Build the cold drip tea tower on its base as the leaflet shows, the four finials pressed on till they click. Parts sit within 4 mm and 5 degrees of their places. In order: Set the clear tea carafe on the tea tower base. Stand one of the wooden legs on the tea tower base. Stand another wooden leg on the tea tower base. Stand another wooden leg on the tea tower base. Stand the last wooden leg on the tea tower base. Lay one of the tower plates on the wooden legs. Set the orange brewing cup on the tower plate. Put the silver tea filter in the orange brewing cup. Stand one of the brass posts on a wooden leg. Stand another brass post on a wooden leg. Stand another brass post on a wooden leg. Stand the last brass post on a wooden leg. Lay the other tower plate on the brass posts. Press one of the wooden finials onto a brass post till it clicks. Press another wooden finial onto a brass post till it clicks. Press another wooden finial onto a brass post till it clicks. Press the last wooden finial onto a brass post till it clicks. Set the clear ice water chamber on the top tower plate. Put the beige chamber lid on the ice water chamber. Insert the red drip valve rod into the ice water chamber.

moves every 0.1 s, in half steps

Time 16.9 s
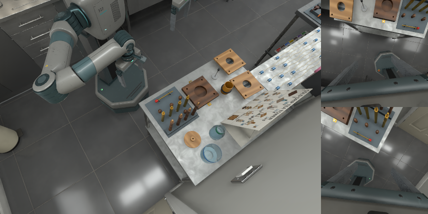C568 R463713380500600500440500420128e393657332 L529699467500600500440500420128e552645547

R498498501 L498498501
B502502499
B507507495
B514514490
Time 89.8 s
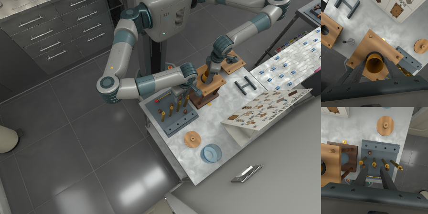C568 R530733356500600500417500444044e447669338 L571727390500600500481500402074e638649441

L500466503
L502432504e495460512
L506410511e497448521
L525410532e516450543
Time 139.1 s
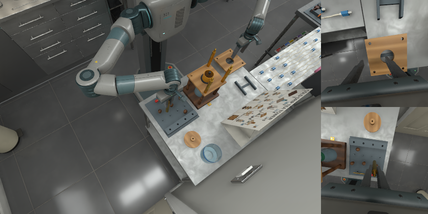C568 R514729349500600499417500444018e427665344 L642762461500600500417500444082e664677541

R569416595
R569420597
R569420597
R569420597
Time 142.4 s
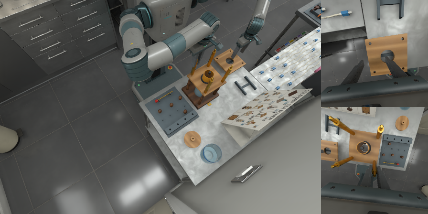C568 R548702394500600500417500444018e478637346 L642762461500600500417500444082e664677541

R496514502
R496514502
R497514500
R497512500
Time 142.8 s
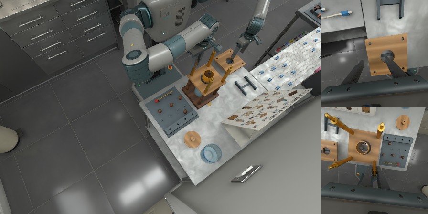C568 R548704394500600500417500444018e478639346 L642762461500600500417500444082e664677541

R497512500
R499512502
R499510502
hold
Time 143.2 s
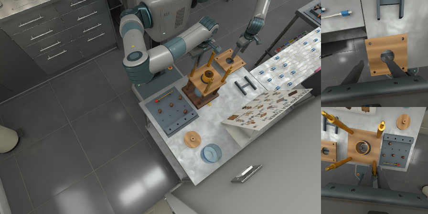C568 R548706394500600500417500444018e479640345 L642762461500600500417500444082e664677541

R496502502
hold
hold
hold
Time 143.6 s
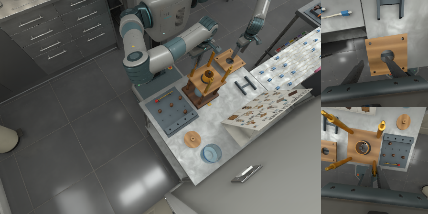C568 R548706394500600500417500444018e479640345 L642762461500600500417500444082e664677541

R497502500500500500517
hold
hold
hold
hold
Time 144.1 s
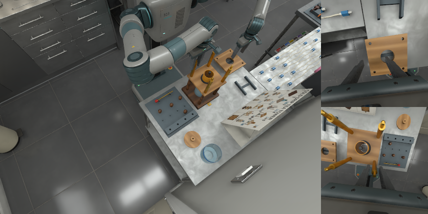C568 R548707394500600500417500444035e479640345 L642762461500600500417500444082e664677541

hold
R497482500 L497508500
R497460500 L498520499
R497424500e490458515 L498538499
R494396500e486444522 L498550499
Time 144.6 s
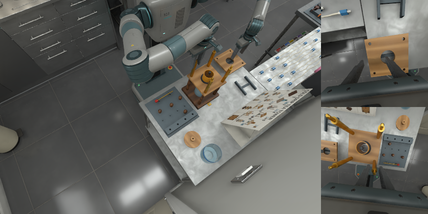C568 R548704394500600500417500444035e478638346 L642764461500600500417500444082e665678541

R491388495503504500500e479444521 L500546500498502499500
R485400490504510501500 L499536502
R479432482510522501500 L498518499
R473464476516534503507
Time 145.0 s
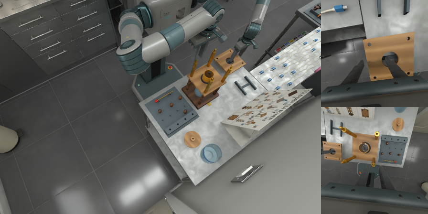C568 R547686393500600502415501448035e474630349 L643771461500600500417500445082e665680539

R470488471519542503500
R467502468520544504500 L497498500
R465514467520544504500
R465530467520544504500e439536484
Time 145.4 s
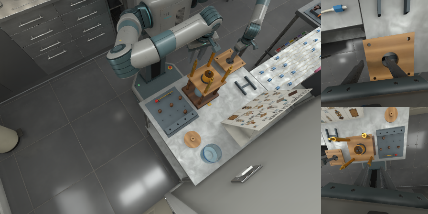C568 R542685388499599513405503470042e465633346 L643772461500600500417500445082e665680539

R468562470517540505500
R473594473516534503500 L497498500
R477622477511528502500
R479636482511524502500e463584476
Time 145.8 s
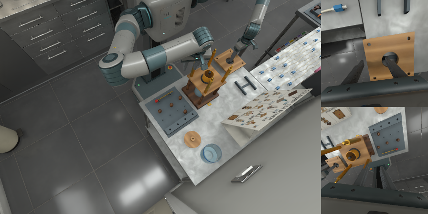C568 R538698383501597522401503490042e457643343 L642772461500600500417500445082e665680540

R480642483510522501500e467584479
R482642484509522502500e466582481
R482642484509522502500e469586484
R482642484509522502500e474584488
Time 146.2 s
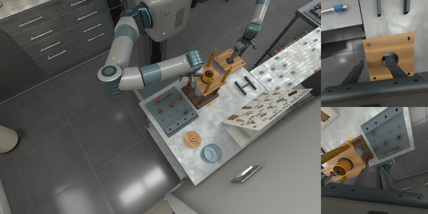C568 R536721380503596528400502503042e451656340 L642772461500600500417500445082e665680539

R483644486510522501500e471584491
R483642486508520499500
R485638487507518501500
R486628488504514501500
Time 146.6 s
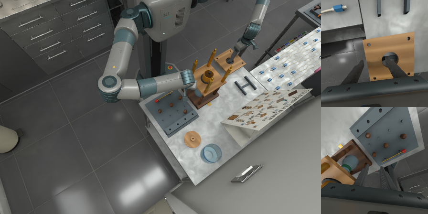C568 R533744378505594532401500515042e447670338 L642772461500600500416500445082e665680539

R491602492503510500500
R494574495
R497544500
R499524502
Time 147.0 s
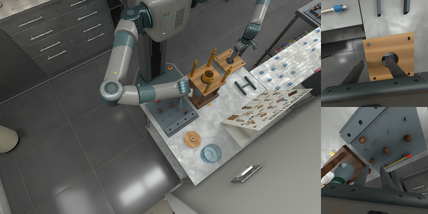C568 R532759376506594534402500519042e446678338 L642772461500600500417500445082e665680539

hold
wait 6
R499498502
hold
hold
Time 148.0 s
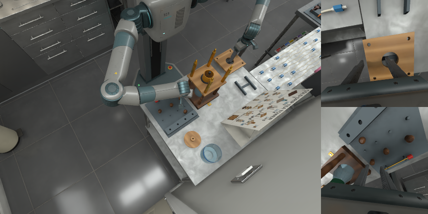C568 R533760377507594533402500519042e446679338 L642772461500600500416500445082e665680539

L499498502500500500465
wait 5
L497498500500500500490
hold
hold
hold
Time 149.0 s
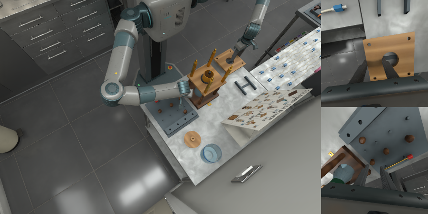C568 R533760377507594533402500519042e446679338 L642772461500600500417500445054e665680539

hold
L499482502
L497462500
L494426495
L486398488
